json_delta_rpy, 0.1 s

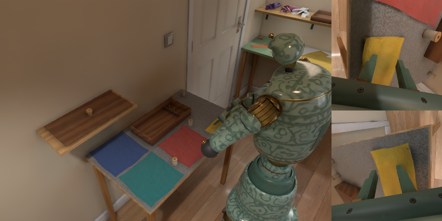R 374 -82 40, 57 0 -82, -82 -1 -57, 40. L 366 83 42, 56 0 -83, 83 0 56, 40. Base. Camera -172 1128 1106, 53 -57 -63, -74 -67 -3

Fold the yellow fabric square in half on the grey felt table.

{"right": {"position": {"x": 1.4, "y": -2.0, "z": 4.2}, "rotation": {"roll": -0.4, "pitch": 2.0, "yaw": 0.0}}, "left": {"position": {"x": 2.4, "y": 1.7, "z": 4.6}, "rotation": {"roll": 0.1, "pitch": 1.6, "yaw": -0.1}}}
